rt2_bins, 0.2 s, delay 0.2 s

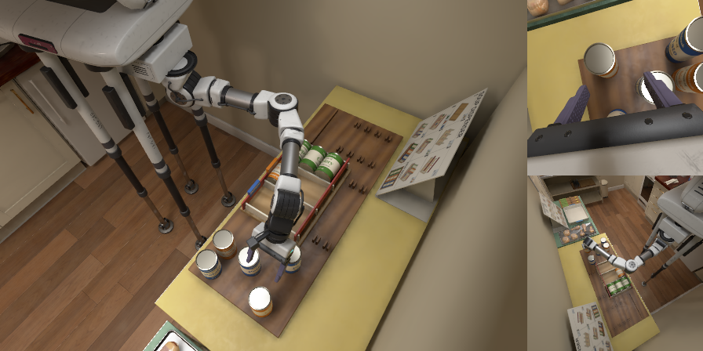R 725 -427 169, -10 -50 -86, -98 19 0, 86. Base. Camera 905 -682 1093, -28 48 -83, 91 42 -6

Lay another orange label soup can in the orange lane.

0 131 115 116 114 130 128 57 128 128 128
